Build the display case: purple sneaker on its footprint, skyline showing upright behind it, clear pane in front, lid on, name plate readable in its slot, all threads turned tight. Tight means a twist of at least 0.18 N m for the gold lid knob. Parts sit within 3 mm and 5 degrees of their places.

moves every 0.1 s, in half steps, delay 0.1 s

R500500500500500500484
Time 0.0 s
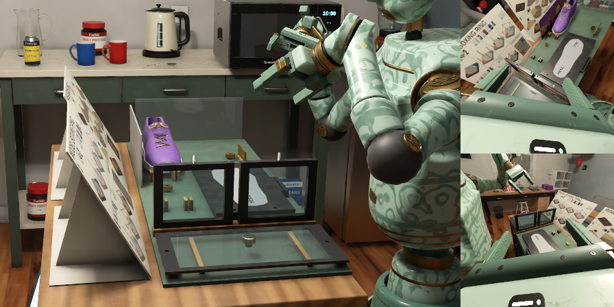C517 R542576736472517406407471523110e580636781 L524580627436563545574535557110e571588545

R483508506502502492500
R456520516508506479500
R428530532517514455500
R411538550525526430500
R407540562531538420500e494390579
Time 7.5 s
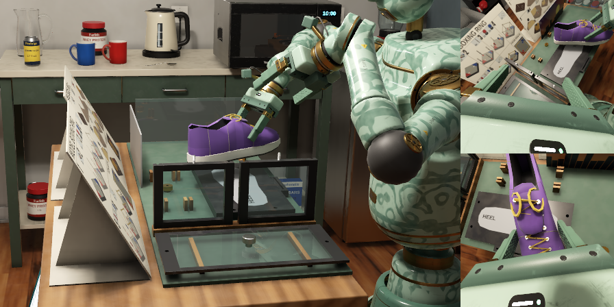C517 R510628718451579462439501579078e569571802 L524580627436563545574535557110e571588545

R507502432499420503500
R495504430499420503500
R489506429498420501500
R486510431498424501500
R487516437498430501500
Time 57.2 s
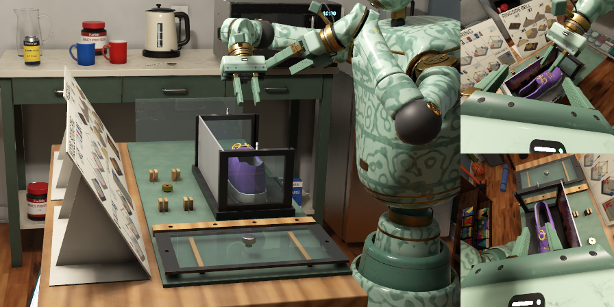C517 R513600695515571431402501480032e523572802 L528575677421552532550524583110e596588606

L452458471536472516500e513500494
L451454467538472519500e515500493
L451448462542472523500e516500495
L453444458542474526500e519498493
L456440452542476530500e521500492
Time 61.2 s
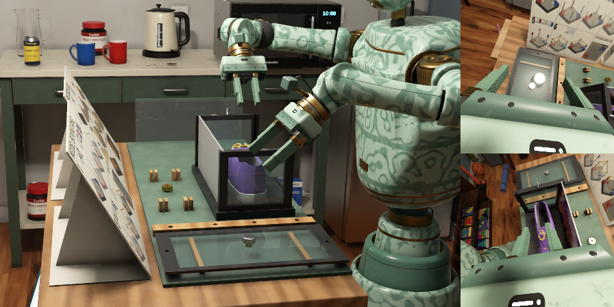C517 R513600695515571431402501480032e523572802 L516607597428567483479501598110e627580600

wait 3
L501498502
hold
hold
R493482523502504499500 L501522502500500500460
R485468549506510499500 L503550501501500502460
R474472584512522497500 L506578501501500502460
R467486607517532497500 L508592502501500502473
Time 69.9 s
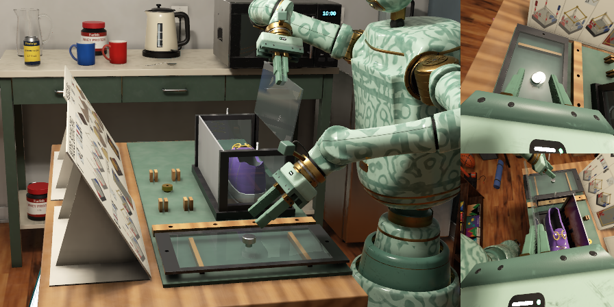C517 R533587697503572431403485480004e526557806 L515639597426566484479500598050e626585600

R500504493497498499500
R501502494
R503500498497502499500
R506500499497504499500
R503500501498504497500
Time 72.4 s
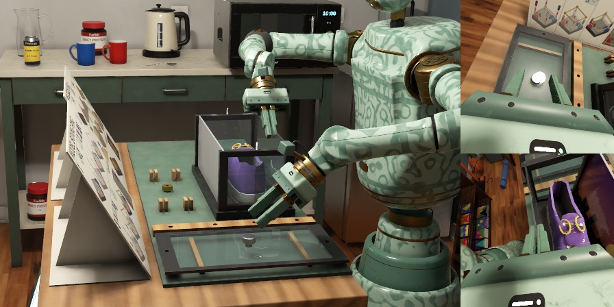C517 R528622696514571431402501481004e523580805 L515639597426566484479500598050e626585600

hold
hold
R500502500500500500528
hold
hold
hold
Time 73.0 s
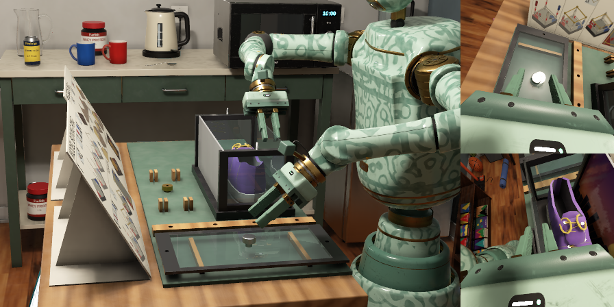C517 R528623696514571431402501481032e523581805 L515639597426566484479500598050e626585600

R502494503 L501500502
R498470513 L501514502497502499500
R495442526 L499532503496502498500
R488432550503508501500e511450545 L491542501
R482440574509516499500 L485542498500500500460
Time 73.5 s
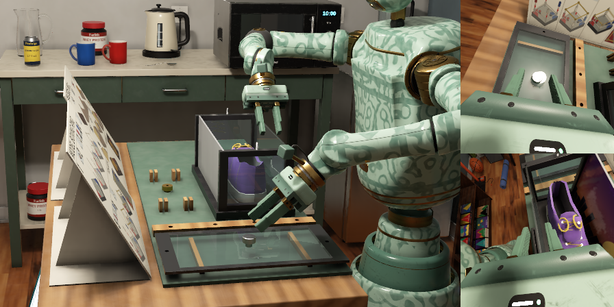C517 R527617698514571431402501481032e523578808 L515642597427566484480501598050e625586600

R473456601512528497500 L490526499500500500460
R467472621514538496500 L497510499500500500462
R461482632515546498500
R461486635515548498500
R462486636512548500500
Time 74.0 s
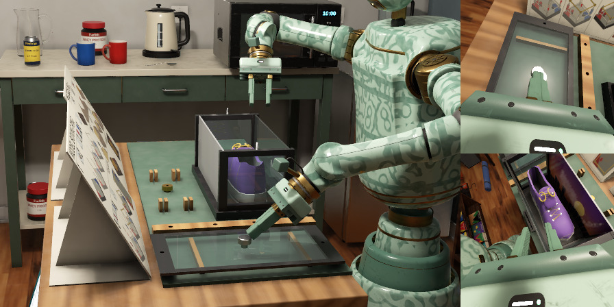C517 R520606726496577437400503510032e532567831 L513648597427566484480501598000e622588600

R460486637510550501500
R459486636506550501500e580500587
R459484636504550502500
R460484637500550504500
R458484638499550506500
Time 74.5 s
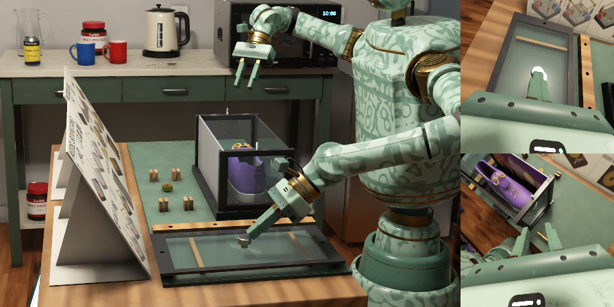C517 R510602761470580449414501552032e552567856 L513648597427566484480501598000e622588600

R460484637495550508500
R458482638494548509500
R462482636492544510500
R463482631490540511500
R469484606494530509500
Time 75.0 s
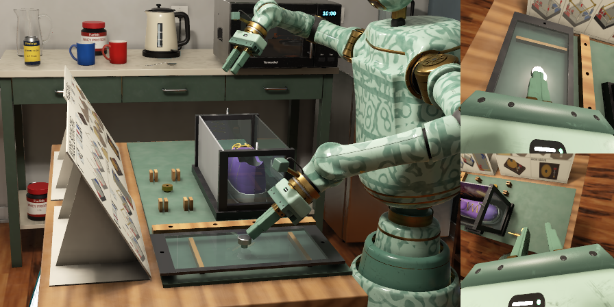C517 R500598797445575463444500583032e575576870 L513648597427566484480501598000e622588600

R477488577496518505500
R487494541
hold
hold
hold
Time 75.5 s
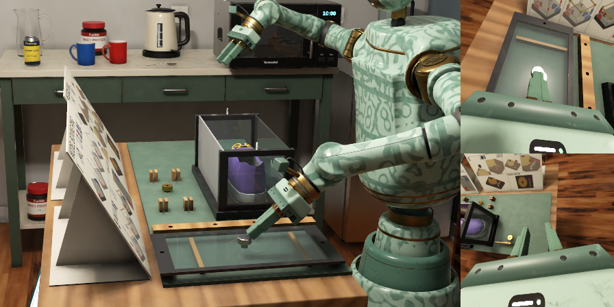C517 R495595814437571468456502590032e584579873 L513648597427566484480502598000e622588600

R500500500
R500500500 L500500500
hold
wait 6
L500500500500500500540
L500500500500500500540
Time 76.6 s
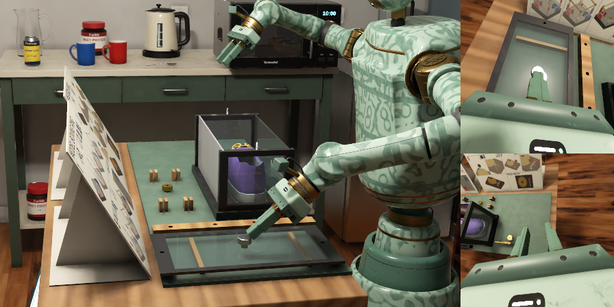C517 R495595814437571468456502590032e584579873 L513648597427566484480501598000e622588600

L500500500500500500540
L500498500500500500522
hold
hold
hold
L507490500
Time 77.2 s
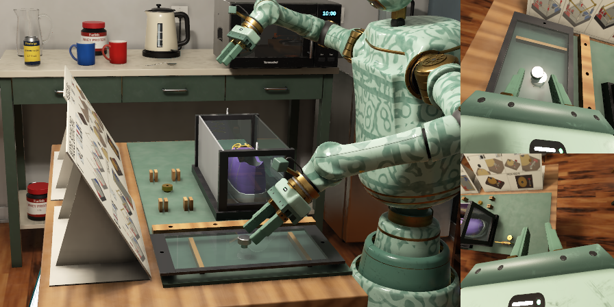C517 R495595814437571468456502590032e584579873 L513648597427566484480501598050e622588600

L515472502
L518460503
L517462504
L511472503
L506486501
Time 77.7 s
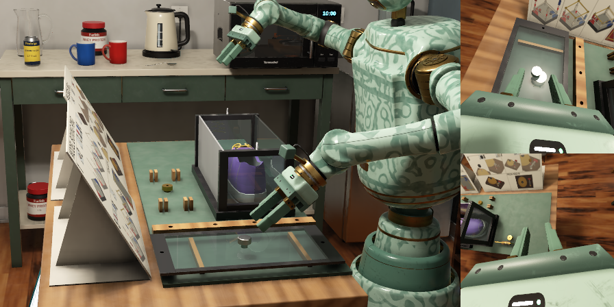C517 R495595814437571468456502590032e584579873 L516641597427566484480502598050e626585600

L503494501
hold
hold
L500498500
L500488500
L497476499
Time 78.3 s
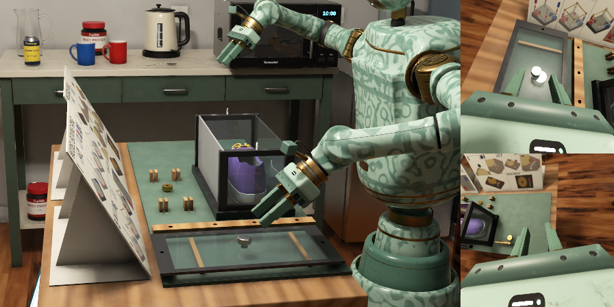C517 R495595814437571468456502590032e584579873 L517639597427566484480502598050e627585600

L497466499
L496464498
L496486498
L495512496
L493530497
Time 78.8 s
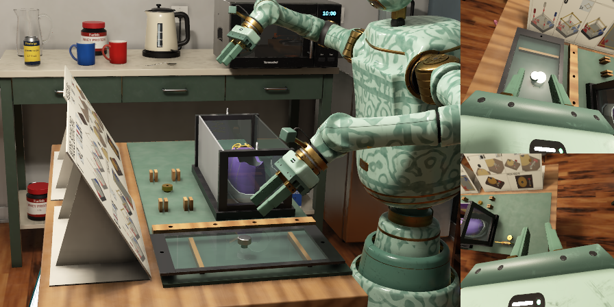C517 R495595814437571468456502590032e584579873 L516633597427566484480501598050e627584600

L492534495
L495524496
L499510498
hold
hold
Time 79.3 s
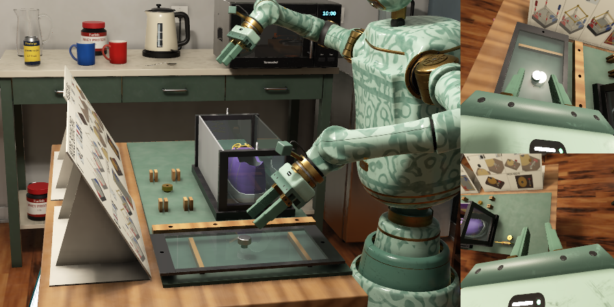C517 R495595814437571468456502590032e584579873 L514639596427566484480501598050e625585600

hold
L492520498500498500500
L483540496
L481546495
L483538496
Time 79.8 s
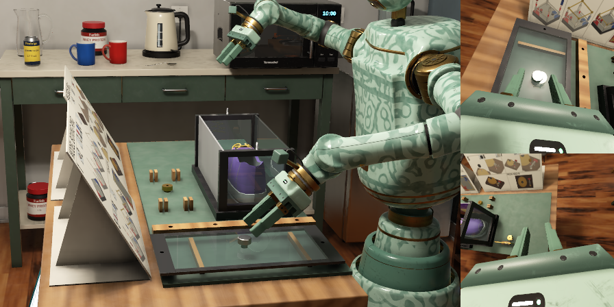C517 R495595814437571468456502590032e584579873 L512645595427567484479501598050e622587600

L492520498
hold
hold
L502498499499500498460
L500500500499500498460
L500500500500500500460
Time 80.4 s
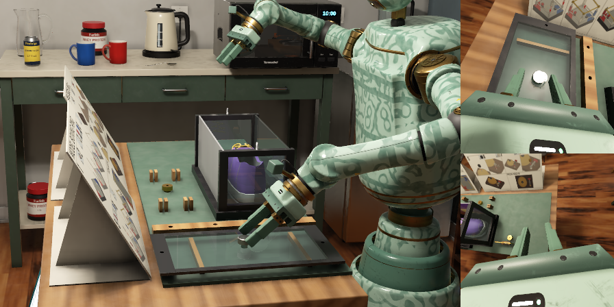C517 R495595814437571468456502590032e584579873 L510649595428567483479502598030e619589601

L502500499500500500490
L502500499500500500490
L502500499500500500490
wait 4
L500474500
L502444499
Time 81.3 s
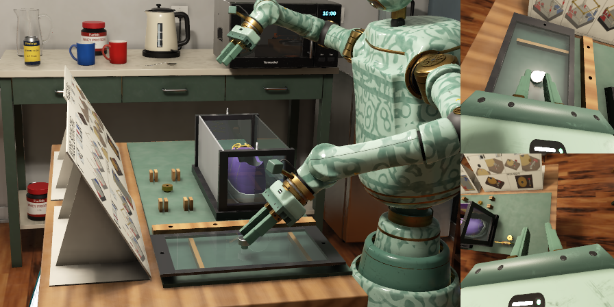C517 R495596814437571468456502590032e584579873 L511649595428567483479502598026e620589600

L501406502501500502490
L499394503501502502484
L501428502
L501476502
hold
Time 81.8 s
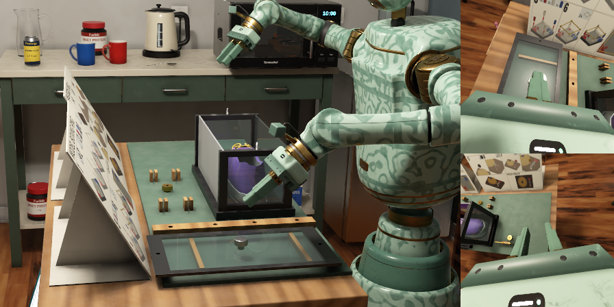C517 R495595814437571468456502590032e584579873 L511629595427566483479502598000e623584600

hold
hold
L504528500500500500540
L503558498502502499540
L501562497502502499540
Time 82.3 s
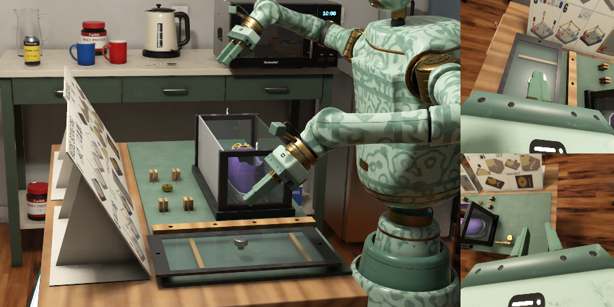C517 R495595814437571468456502590032e584579873 L511633595427567484480502598000e622586600

L496550498500500500540
L497530499500500500540
L500514500500500500532
hold
hold
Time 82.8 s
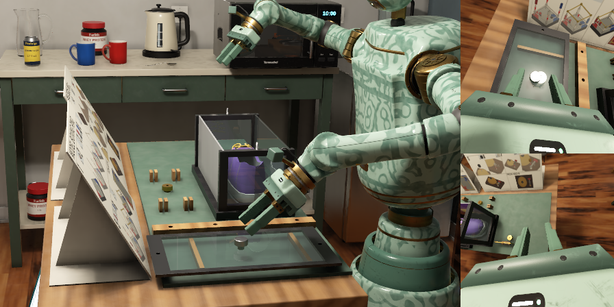C517 R495595814437571468456502590032e584579873 L510643595427567485480501598051e621588600

hold
L494518499
L489536497
L485546498
L483540496
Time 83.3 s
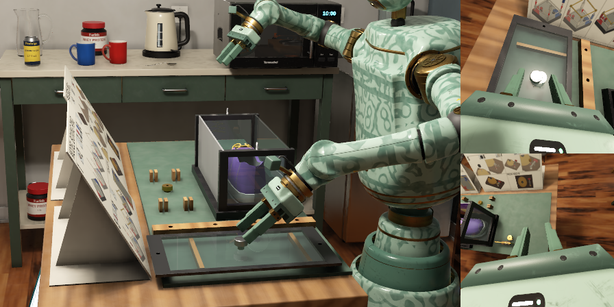C517 R495595814437571468456502590032e584579873 L509648594427567485480501598051e619590601

L490524499
hold
hold
L502498499500500500460
L500500500500500500460
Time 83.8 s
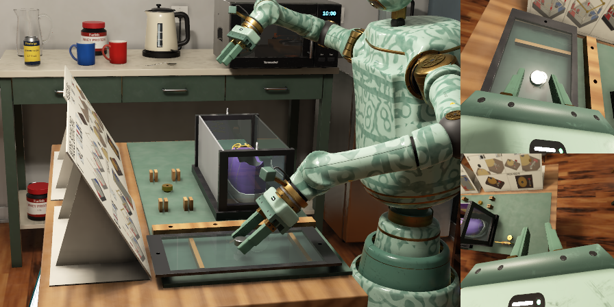C517 R495595814437571468456502590032e584579873 L507652594427567485480501598051e616592601

L500500500500500500460
L501500502500500500490
L501500502500500500490
L501500502500500500490
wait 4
L500474500
L500442500
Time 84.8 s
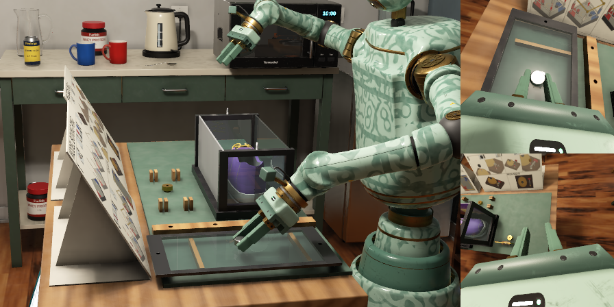C517 R495596814437571468456502590032e584579873 L507652594428567485480501598027e616592601

L499400498
L501374502
L499362503
L500362507499504503500
L499378529501514502500
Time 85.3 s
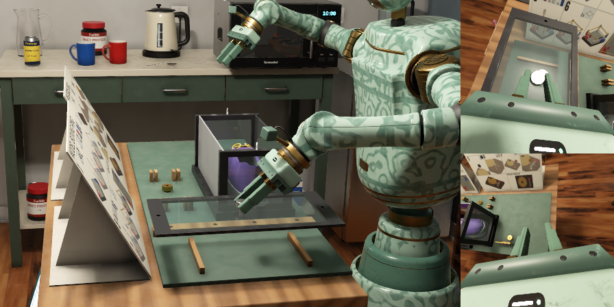C517 R495595814437571468456502590032e584579873 L507628594428568485480501598027e619585600

L500392554501524502500e499470498
L501420589499538503500
L501444612499548503500
L502466628501556502500
L501474635501560502500
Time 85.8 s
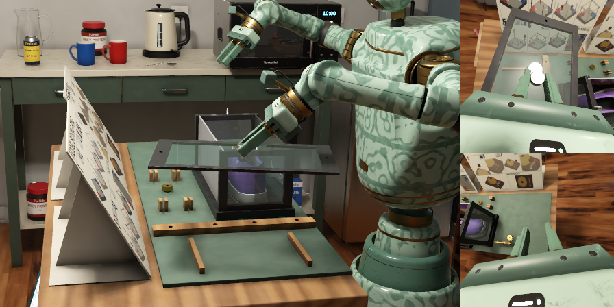C517 R495595814437571468456502590032e584579873 L507604615427568509512501599027e617580600

L503478634501558502500
L504478636501558502500
L503476634501560502500
L504478636501560502500
L505478633501558502500
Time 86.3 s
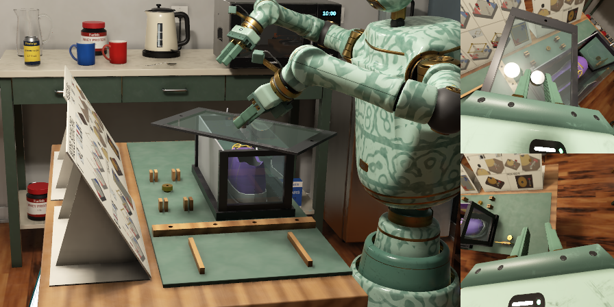C517 R495595814437571468456502590032e584579873 L507600647440567543558500581027e607580602

L506478635501558502500
L505480633501558502500e411492543
L506488628500556500500e413492549
L507510611500548500500e424502549
L506534586500538500500e444516539
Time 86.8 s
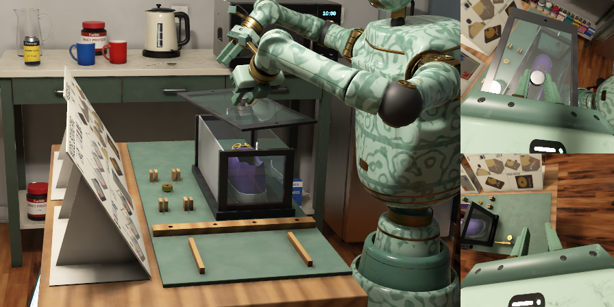C517 R495595814437571468457502590032e584579873 L507596682471567568592500539027e584579612

L504546549501522502500e470522523
L503546520503508501500e491524508
L502528503501502502500
L503512501
L503502501500500500500
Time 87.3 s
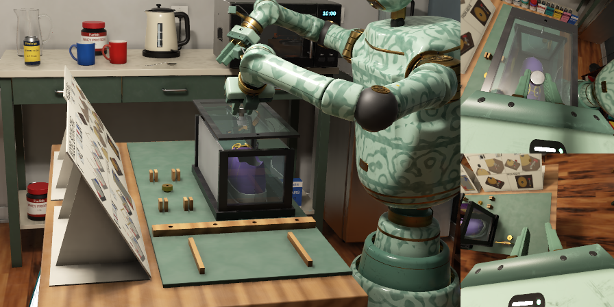C517 R495595814437571468456502590032e584579873 L508607695484567573598501521027e577584617

hold
hold
hold
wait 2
L500500500
L499506498
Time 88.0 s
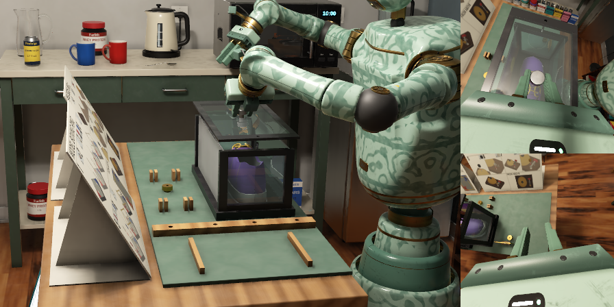C517 R495596814437571468456502590032e584579873 L508608695484567573598500521027e577584617

L500508500498500501500
L500508500
L500506500
L502506499
L502506499
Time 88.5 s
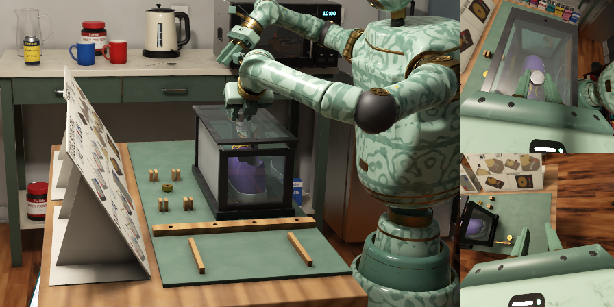C517 R495596814437571468456502590032e584579873 L507610695484568572598501521027e576585617

L503506501
L503508501
L502508499
L502506499
L502506499
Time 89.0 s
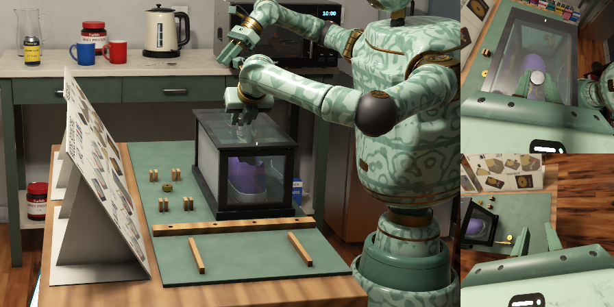C517 R495596814437571468456502590032e584579873 L507613695484568572598501521027e577587617

L502506499
L500504500
hold
hold
L500498500
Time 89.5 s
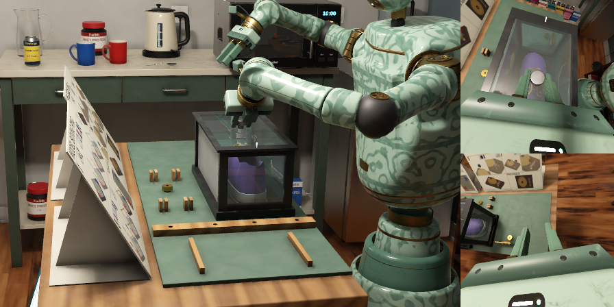C517 R495595814437571468456502590032e584579873 L507615695484568572598501521027e577587617

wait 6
L502496499
hold
L500498500500500500523
hold
L503500501
hold
L502494496
